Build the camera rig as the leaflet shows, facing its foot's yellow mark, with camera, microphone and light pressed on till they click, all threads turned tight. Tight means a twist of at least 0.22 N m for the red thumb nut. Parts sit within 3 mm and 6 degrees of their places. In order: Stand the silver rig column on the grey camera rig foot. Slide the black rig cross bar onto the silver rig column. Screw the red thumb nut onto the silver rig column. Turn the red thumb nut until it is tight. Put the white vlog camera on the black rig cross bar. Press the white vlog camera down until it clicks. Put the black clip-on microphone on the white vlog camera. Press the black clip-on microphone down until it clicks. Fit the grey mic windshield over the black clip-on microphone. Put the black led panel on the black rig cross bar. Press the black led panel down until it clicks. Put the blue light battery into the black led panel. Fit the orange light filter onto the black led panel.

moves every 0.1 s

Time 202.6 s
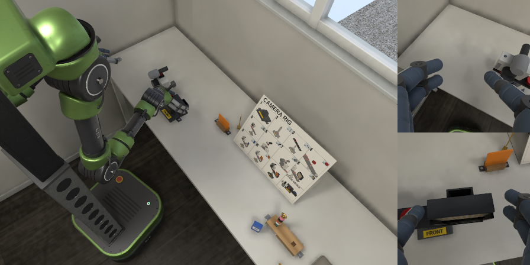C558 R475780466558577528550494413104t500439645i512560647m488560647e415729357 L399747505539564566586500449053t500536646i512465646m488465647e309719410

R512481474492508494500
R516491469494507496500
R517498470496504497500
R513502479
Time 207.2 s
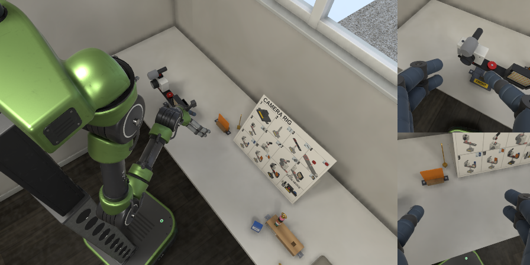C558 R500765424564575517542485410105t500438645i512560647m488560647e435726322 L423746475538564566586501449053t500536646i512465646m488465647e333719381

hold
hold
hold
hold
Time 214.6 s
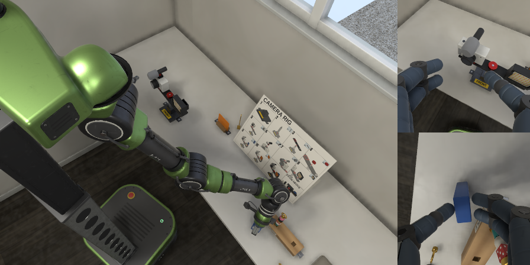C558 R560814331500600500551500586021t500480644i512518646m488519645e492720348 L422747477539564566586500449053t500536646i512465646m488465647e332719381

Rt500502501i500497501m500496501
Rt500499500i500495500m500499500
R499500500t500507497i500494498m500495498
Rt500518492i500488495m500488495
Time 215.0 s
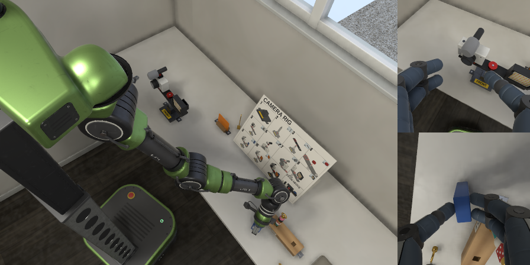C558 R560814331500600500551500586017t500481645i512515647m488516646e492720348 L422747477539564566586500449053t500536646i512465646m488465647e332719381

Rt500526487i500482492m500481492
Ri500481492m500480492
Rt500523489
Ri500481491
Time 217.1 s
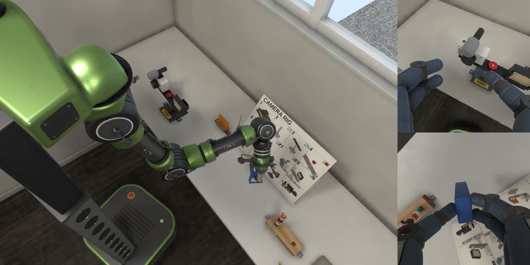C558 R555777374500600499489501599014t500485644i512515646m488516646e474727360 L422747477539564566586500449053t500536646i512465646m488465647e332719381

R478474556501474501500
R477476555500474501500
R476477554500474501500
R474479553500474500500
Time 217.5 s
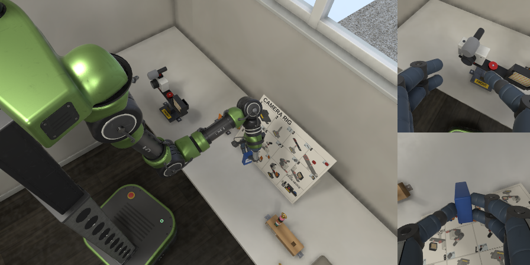C558 R548770392499600499461501592014t500485644i512515646m488516646e470727364 L422747477539564566586500449053t500536646i512465646m488465647e332719381

R473480553500474500500
R473482553501474500500
R472484552501474501500t500522490i500480491
R471485551501474501500
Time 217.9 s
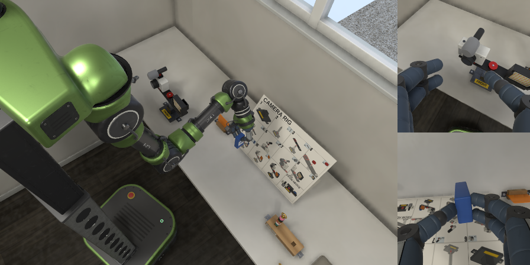C558 R540764410500600498436501577014t500485644i512515646m488516646e467727367 L422747477539564566586500449053t500536646i512465646m488465647e332719381

R470486550500474501500
R470487550500474501500
R469488549500474501500
R469490548501474501500
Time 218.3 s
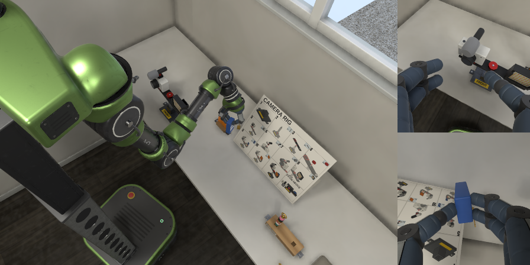C558 R531760426499600498417500556014t500485644i512515646m488516646e465727372 L422747477539564566586500449053t500536646i512465646m488465647e332719381

R468491547501474500500
R466493546501474500500
R465495545500474500500
R465496544500474501500
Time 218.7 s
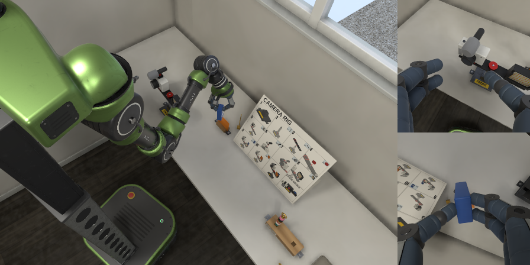C558 R521758441499600498404500529014t500485644i512515646m488516646e463726376 L422747477539564566586500449053t500536646i512465646m488465647e332719381

R464498543500474501500
R464500542501474501500
R462503539501474501500
R461505538501474501500
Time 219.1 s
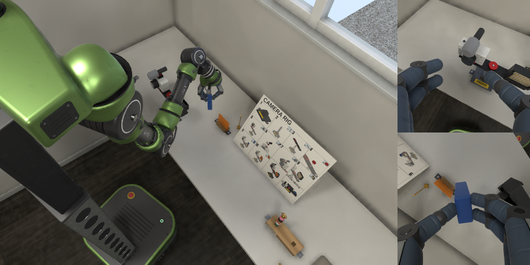C558 R509758455499600497400499500014t500485644i512515646m488516646e460725380 L422747477539564566586500449053t500536646i512465646m488465647e332719381

R460508535501474500500
R459511533501474500500
R457515530501474500500
R456519526500474501500
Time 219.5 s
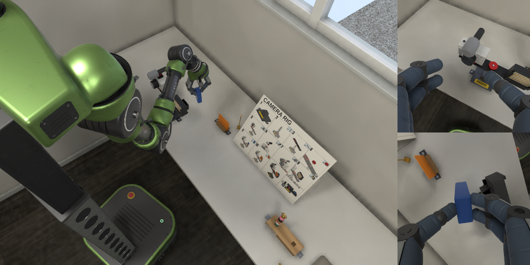C558 R496761467500600497404499472014t500485644i512515646m488516646e457725383 L422747477539564566586500449053t500536646i512465646m488465647e332719381

R461520519500478501500
R467519513500482501500
R476516507501487500500t500521491m500479491
R482513503501491500500
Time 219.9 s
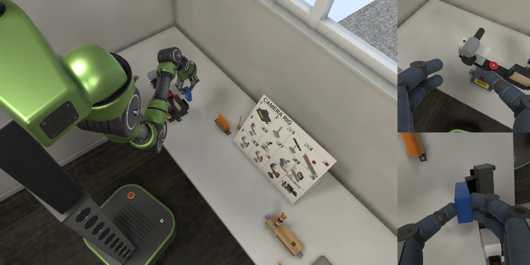C558 R485768473500600497413498451014t500484644i512515646m488516646e454725382 L422747477539564566586500449053t500536646i512465646m488465647e332719381

R489508501
hold
R498501499500499501500
hold
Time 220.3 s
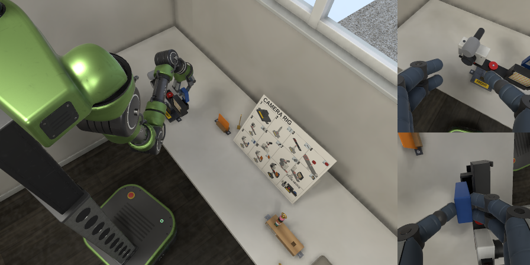C558 R482770473500600497415499447014t500484644i512515646m488515646e453725381 L422747477539564566586500449053t500536646i512465646m488465647e332719381

hold
hold
R498500495500500502500
R497502492499500504500
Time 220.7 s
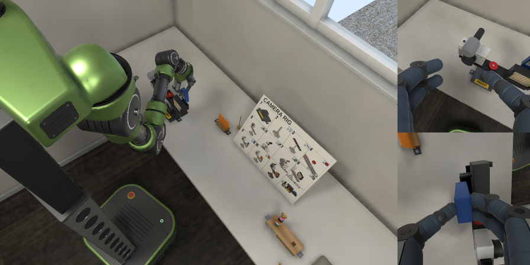C558 R482770473499600497415497447014t500484644i512515646m488515646e453725381 L422747477539564566586500449053t500536646i512465646m488465647e332719381

R496504491
R497505493
R498506496
R499506498
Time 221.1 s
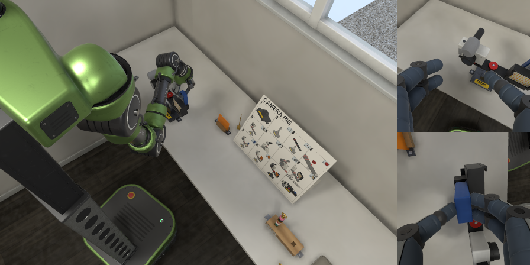C558 R481772471496600496415495447014t500484644i512515646m488515646e453726380 L422747477539564566586500449053t500536646i512465646m488465647e332719381

R499507499
R500508499
R500510499
R500511498
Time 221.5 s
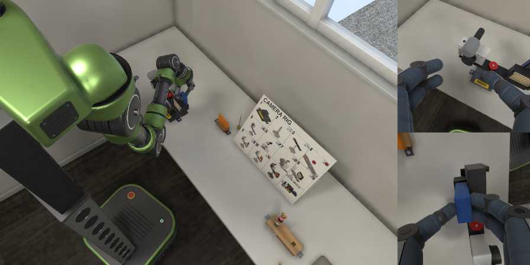C558 R481775471496600496415495447014t500484644i512515646m488515646e453726379 L422747477539564566586500449053t500536646i512465646m488465647e332719381

R500512498
R500511498
R500508499
hold
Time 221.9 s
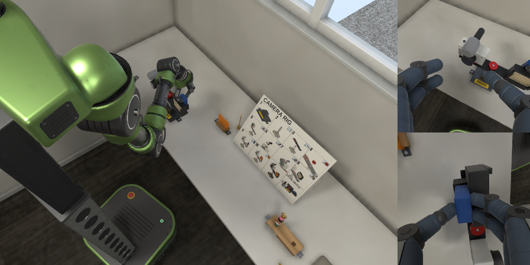C558 R481779471496600496415494447014t500484644i512515646m488515646e453726379 L422747477539564566586500449053t500536646i512465646m488465647e332719381

hold
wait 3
R500499498
hold
hold
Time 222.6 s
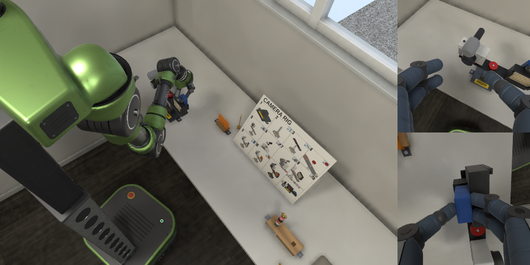C558 R481779471496600496415495447014t500484644i512515646m488515646e453726379 L422747477539564566586500449053t500536646i512465646m488465647e332719381

hold
Rt500511496i500489496m500489496
Rt500500499i500499500m500499500
Rt500499500i500501500m500501500
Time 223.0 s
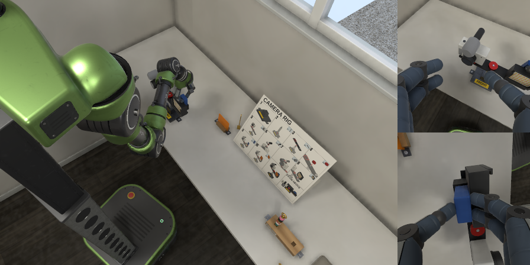C558 R481779471496600496415495447017t500482644i512516647m488516646e453726379 L422747477539564566586500449053t500536646i512465646m488465647e332719381

Rt500498500i500503500m500503500
Rt500497500i500504500m500504500
Rt500497500i500504500m500504500
Ri500504500m500504500
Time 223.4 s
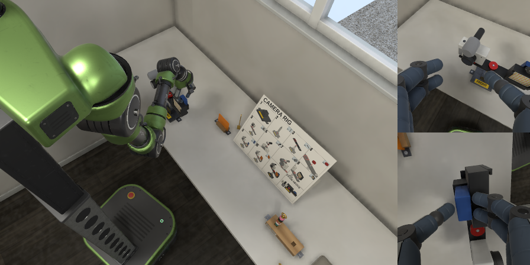C558 R481779471496600496415495447024t500479644i512520647m488520647e453726379 L422747477539564566586500449053t500536646i512465646m488465647e332719381

Rt500498501i500503500
Rt500498501m500502500
Rt500498501i500502500
Ri500501500
Rt500499500
Rt500499500
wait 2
R500492499
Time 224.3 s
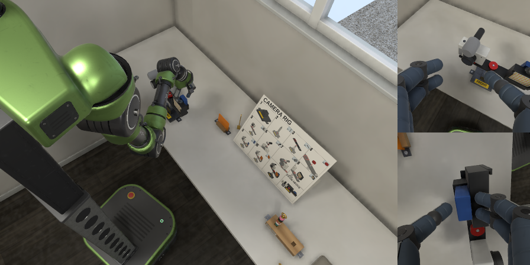C558 R481779471496600496415495447030t500476646i512523647m488523647e453726379 L422747477539564566586500449053t500536646i512465646m488465647e332719381

R500482499500500501500
R501464500
R504451500500499501500
R517448499
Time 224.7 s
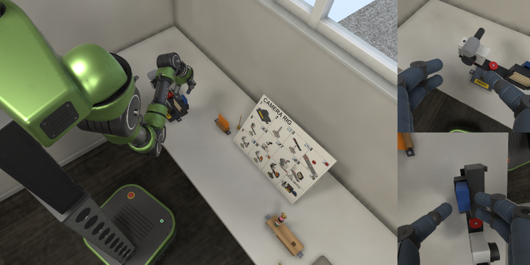C558 R482770471495600496416494447030t500476646i512523647m488523647e453726380 L422747477539564566586500449053t500536646i512465646m488465647e332719381

R532456497500498500500t500501500
R548475494500498500500t500505499i500496499m500496499
R558494492500497500500t500502500i500498500m500498500
R562511491t500506498i500495499m500495499
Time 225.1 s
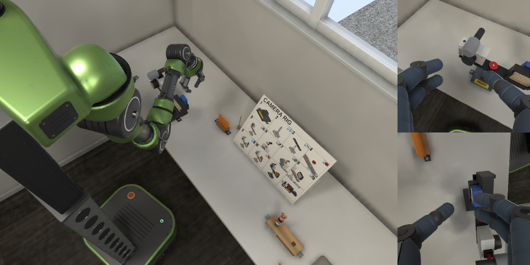C558 R494760470495600496417494445025t500479645i512521646m488521646e458725383 L422747477539564566586500449053t500536646i512465646m488465647e332719381

R562523490500497500500t500499500i500500501m500500501
R558531489
R555536490501498500500i500501500
R551541490501498499500
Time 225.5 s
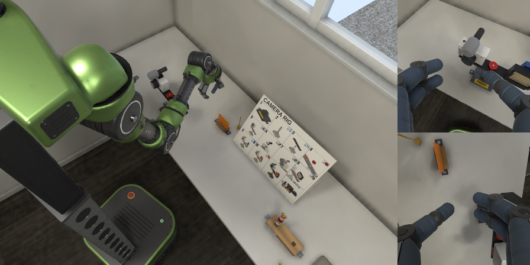C558 R514768467495600496418493443025t500479645i512520647m488520647e464723383 L422747477539564566586500449053t500536646i512465646m488465647e332719381

R548545491501498499500
R541547492501498499500
R534545493
R524539494
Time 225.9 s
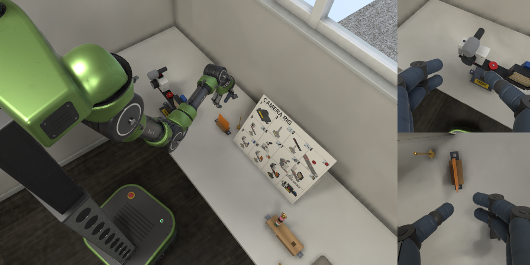C558 R528783465495600496420494441025t500478645i512520646m488521647e470722384 L422747477539564566586500449053t500536646i512465646m488465647e332719381

R516531495501499499500
R508519497
hold
hold
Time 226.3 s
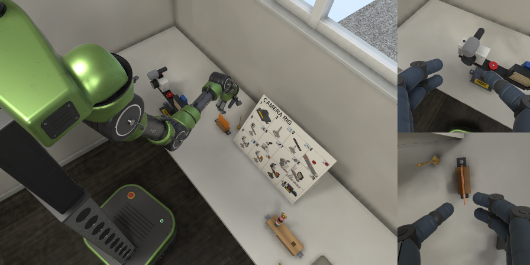C558 R532791463495600497420494440025t500478645i512520646m488521647e472721385 L422747477539564566586500449053t500536646i512465646m488465647e332719381

R499500499500500500500
hold
hold
R499507499
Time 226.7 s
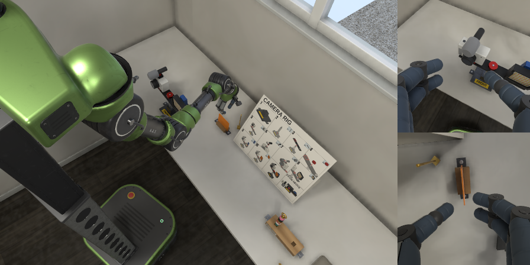C558 R532792463495600497420494440025t500478645i512520646m488521647e472721385 L422747477539564566586500449053t500536646i512465646m488465647e332719381

R499515499
R498525498500501500500
R497531498
R497534498
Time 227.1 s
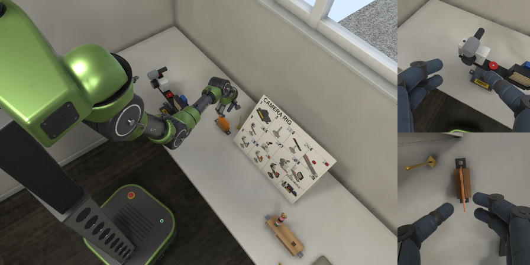C558 R532800463495600497420494441025t500478645i512520646m488521647e473720386 L422747477539564566586500449053t500536646i512465646m488465647e332719381

R498534499
R498530499
R498526499t500503500i500497500m500495499
R499519499t500504500i500496500
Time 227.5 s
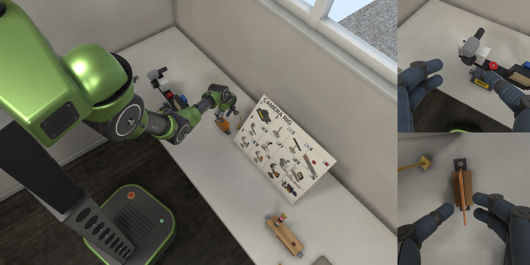C558 R531810463495600497420494441022t500480645i512519646m488519647e475718389 L422747477539564566586500449053t500536646i512465646m488465647e332719381

R499514498i500496500
R499508499t500501500i500499500
Rt500506498i500496499m500495499
Rt500501500i500499500m500499500
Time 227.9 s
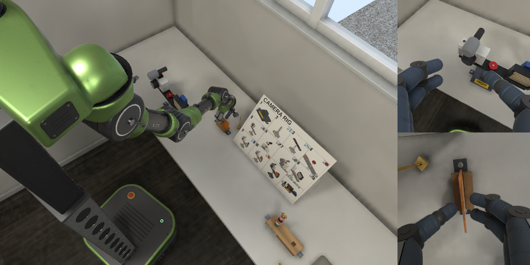C558 R531812463495600497420494441014t500484644i512515646m488514646e476716391 L422747477539564566586500449053t500536646i512465646m488465647e332719381

Rt500506498i500495499m500496499
Rt500502502i500497501m500497501
Rt500502501i500497501
Rt500502502i500497501m500497501
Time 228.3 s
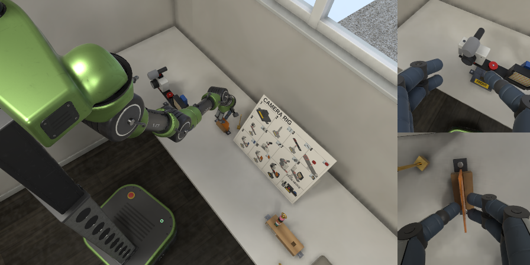C558 R531813463495600497420494441008t500487645i512512647m488512647e476716391 L422747477539564566586500449053t500536646i512465646m488465647e332719381

Rt500504500i500495500m500495500
Rt500505500i500494500m500495500
Rt500506500i500494500m500494500
Rt500501499i500499499m500499499
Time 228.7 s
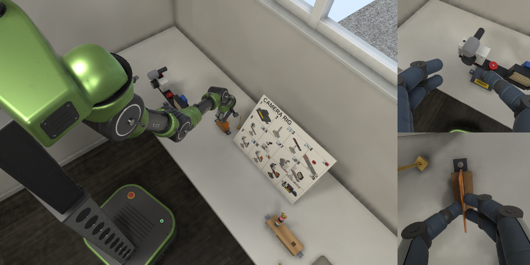C558 R531812463495600497420494441000t500490646i512508647m488508647e476716391 L422747477539564566586500449053t500536646i512465646m488465647e332719381

Rt500506496i500495497m500495497
Rt500512493i500491495m500490495
Rt500515492i500488494m500488494
Rt500514493i500489495
hold
Rm500489495
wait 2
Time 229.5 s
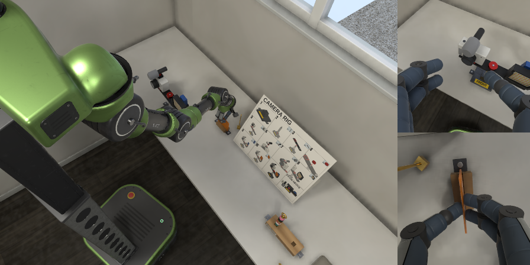C558 R531813463495600497420494441000t500492644i512507646m488507646e476716391 L422747477539564566586500449053t500536646i512465646m488465647e332719381

R500491499
R499481499
R498463499
R494447499
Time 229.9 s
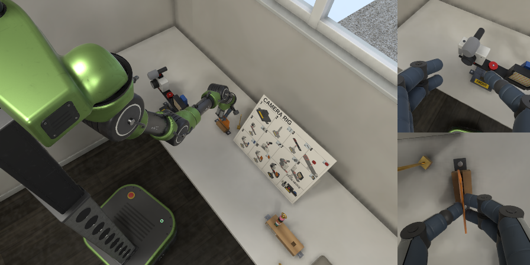C558 R531806463495600497419494441000t500492644i512507646m488507646e474718388 L422747477539564566586500449053t500536646i512465646m488465647e332719381

R487436499
R480432499
R473433499499501500500
R468435500
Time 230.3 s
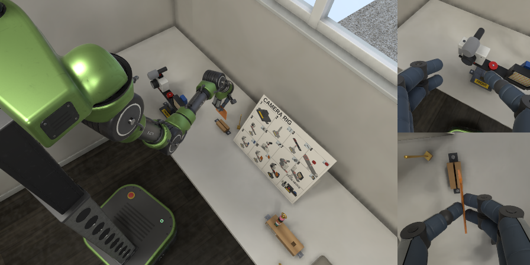C558 R525785463496600497419495441000t500492644i512507646m488507646e468723382 L422747477539564566586500449053t500536646i512465646m488465647e332719381

R463438500
R459441500499501501500
R454444500
R450448500499501501500
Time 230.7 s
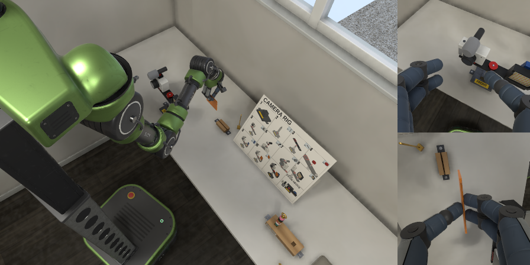C558 R512766463495600497419494442000t500492644i512507646m488507646e463725379 L422747477539564566586500449053t500536646i512465646m488465647e332719381

R445453501499501500500
R441459501499502500500
R436469501
R433479500498502501500
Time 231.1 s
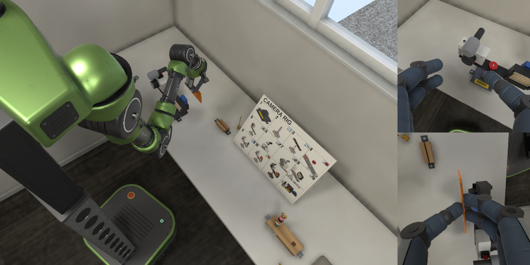C558 R493753464496600496418494443000t500492644i512507646m488507646e457726379 L422747477539564566586500449053t500536646i512465646m488465647e332719381

R433496500
R437512500
R450524499499501501500
R464528499
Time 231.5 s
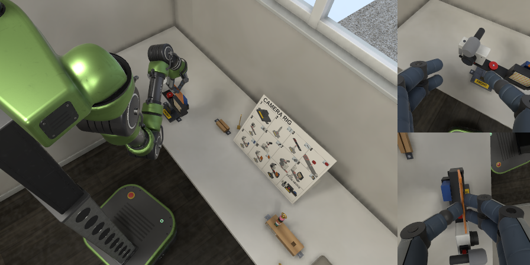C558 R474757464495600494417493445000t500492644i512507646m488507646e451727377 L422747477539564566586500449053t500536646i512465646m488465647e332719381

R479525499
R488521499
R494513498
hold
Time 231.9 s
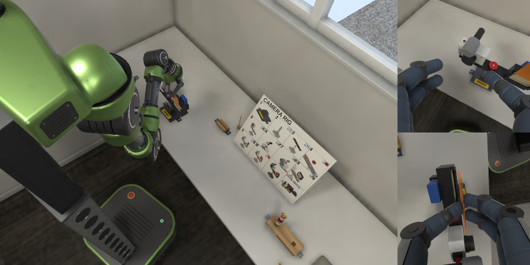C558 R470763464495600494417492445000t500492644i512507646m488507646e450728375 L422747477539564566586500449053t500536646i512465646m488465647e332719381

hold
hold
hold
R499500499501500497500t500513494i500489495m500488494
R499502499502500495500
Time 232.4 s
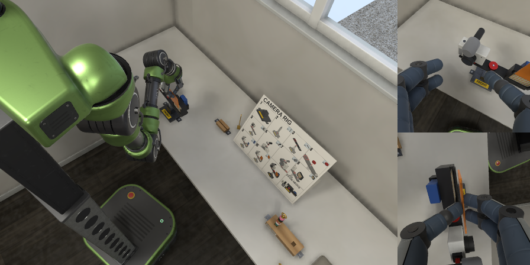C558 R470764464496600494417494445000t500492644i512507646m488506646e450728374 L422747477539564566586500449053t500536646i512465646m488465647e332719381

R499504500502500494500
R500505500
R504505502
R507504503
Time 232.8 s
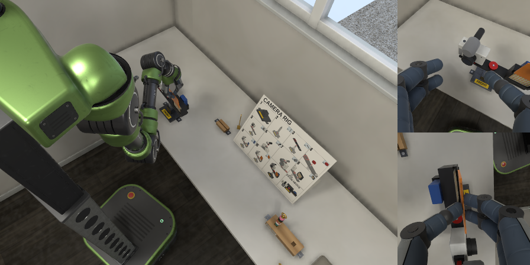C558 R470765465500600496417498445000t500492644i512507646m488506646e449728373 L422747477539564566586500449053t500536646i512465646m488465647e332719381

R508503504
R506503503
R504504501500500501500
R502507500
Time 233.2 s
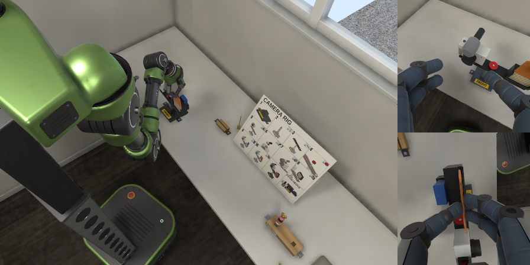C558 R472767466500600496417497445000t500492644i512507646m488506646e450728375 L422747477539564566586500449053t500536646i512465646m488465647e332719381

R501510499499500503500
R501512499498500504500
R501514499497500504500
R501517499497500504500
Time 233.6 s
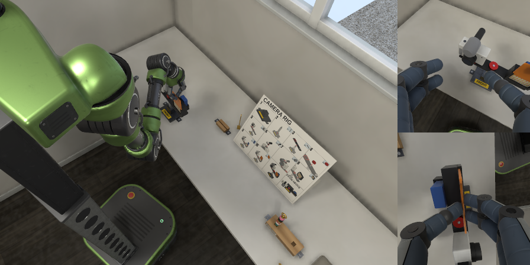C558 R473770466496600493417493445000t500492644i512507646m488506646e450727375 L422747477539564566586500449053t500536646i512465646m488465647e332719381

R500519499
R500520499
R499518499
R499516499
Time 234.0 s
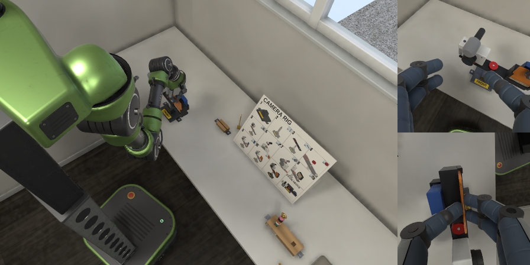C558 R473776466494600492417491445000t500492644i512507646m488506646e451727376 L422747477539564566586500449053t500536646i512465646m488465647e332719381

R499511499
hold
hold
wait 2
Rt500506498i500494498m500494498
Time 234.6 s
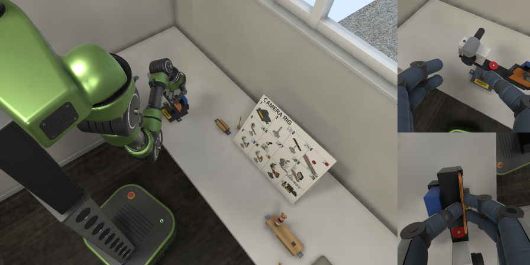C558 R473778466494600492417491445000t500491644i512507646m488507646e451727376 L422747477539564566586500449053t500536646i512465646m488465647e332719381

Rt500501500i500499500m500499500
Rt500499500i500501500m500501500
Rt500497500i500503500m500503500
Rt500496499i500504499m500504499
Rt500497500
Ri500503500m500504500
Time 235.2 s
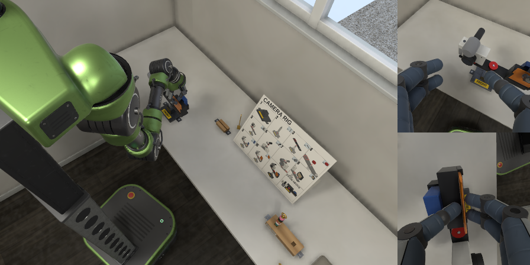C558 R473778466494600492417491445006t500488644i512511646m488511646e451727376 L422747477539564566586500449053t500536646i512465646m488465647e332719381

Rt500498501i500503501
R500495498m500502501
R500487499
R499482499t500501500i500499500m500499500
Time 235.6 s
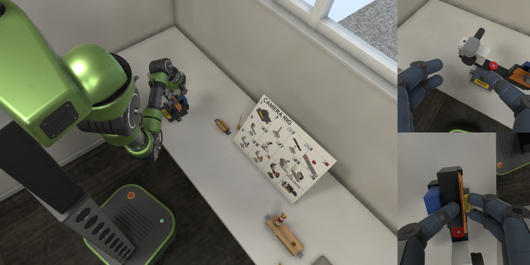C558 R473777466494600492417491445011t500486645i512513646m488513646e451727375 L422747477539564566586500449053t500536646i512465646m488465647e332719381

R499481500t500505498i500496498m500496498
R499485499t500502500i500498500m500498500
Rt500505498i500496499m500496499
Rt500507497i500494498m500494498
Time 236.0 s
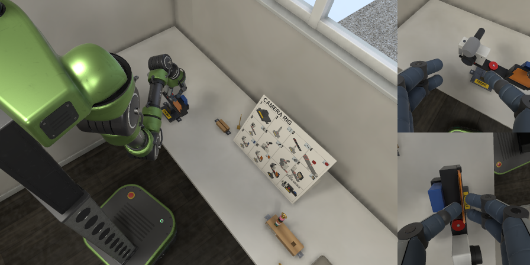C558 R473772466494600492417491445005t500489644i512511646m488511646e451727376 L422747477539564566586500449053t500536646i512465646m488465647e332719381

Rt500497501i500502501m500502501
Rt500500503i500498502m500498502
Rt500499503i500499502m500499502
Rt500503501i500496500m500496500
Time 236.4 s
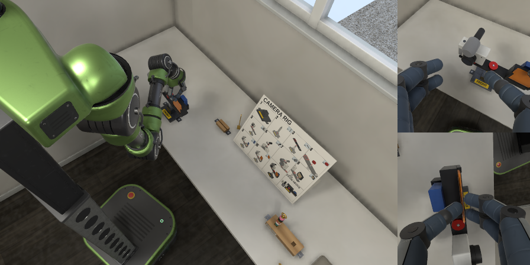C558 R473772466494600492417491445001t500491646i512508647m488509647e451727376 L422747477539564566586500449053t500536646i512465646m488465647e332719381

Rt500501500i500499500m500499500
R500501499t500505498i500496499m500496499
R500505498t500510496i500492497m500492497
R500509498t500514493i500488495m500488495
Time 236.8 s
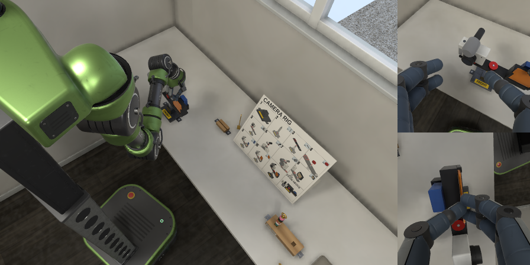C558 R473773466494600492417491445000t500496644i512504646m488504646e451727376 L422747477539564566586500449053t500536646i512465646m488465647e332719381

R500511498t500511495i500491496m500491496
R500512498t500503499i500496499m500497499
R500512499t500499501i500499500m500500501
R499511498t500505498i500495498m500496498
